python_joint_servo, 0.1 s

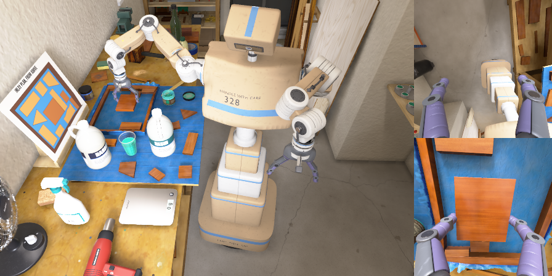R joints 61 136 -85 102 -70 17 139, -13 -657 82, 0 0 -100, 18 -98 0, 93, tips 0 -56 146, 0 54 147. L joints 135 -5 -147 52 -78 70 -140, 470 199 284, 0 0 -100, 0 -100 0, 126, tips 0 75 146, 0 -74 147. Torso joints 533. Base. Camera 1081 76 1056, -67 -18 -72, -23 97 -3
right.servo_j([1.068, 2.377, -1.479, 1.778, -1.218, 0.298, 2.431])
right.gripper.move(0.093)
right.move_thumb(0.000, -0.056, 0.146)
right.move_index(0.000, 0.054, 0.147)
left.servo_j([2.362, -0.091, -2.571, 0.909, -1.360, 1.226, -2.441])
left.gripper.move(0.126)
left.move_thumb(0.000, 0.075, 0.146)
left.move_index(0.000, -0.074, 0.147)
torso.move(0.533)
base.move(0.000, 0.000, 0.000)

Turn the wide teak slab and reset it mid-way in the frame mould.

right.servo_j([1.097, 2.356, -1.537, 1.768, -1.186, 0.268, 2.428])
right.gripper.move(0.078)
right.move_thumb(0.000, -0.038, 0.146)
right.move_index(0.000, 0.028, 0.146)
